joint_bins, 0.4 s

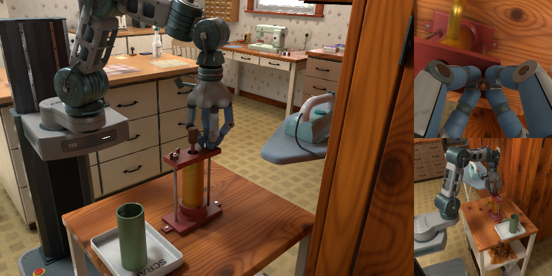R joints -8 -21 19 93 0 68 -35, 574 217 217, 0 0 -100, 44 90 0, 15, tips 0 -16 158, 17 0 158, 0 18 158, -18 0 158. Torso joints 586. Camera 1190 -279 564, -72 57 -40, 62 79 2

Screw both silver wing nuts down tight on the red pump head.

128 128 129 127 128 128 128 0 128 150 109 97 128 97 128 98 98 159 128 98 128
